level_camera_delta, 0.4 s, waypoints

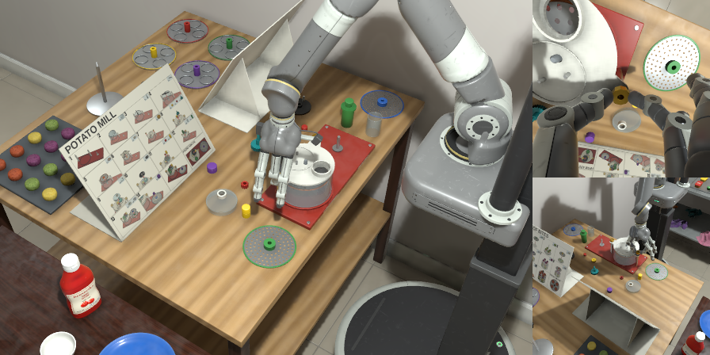R 36 1228 1199, -1 100 -4, -31 -4 -95, 19, tips 0 -23 175, 30 95 176, 0 19 177, -30 95 176. Camera 1373, 0 72 69, 100 0 0

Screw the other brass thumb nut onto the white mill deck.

R500502500500500500486t500504501i500509496m500499501r500509496
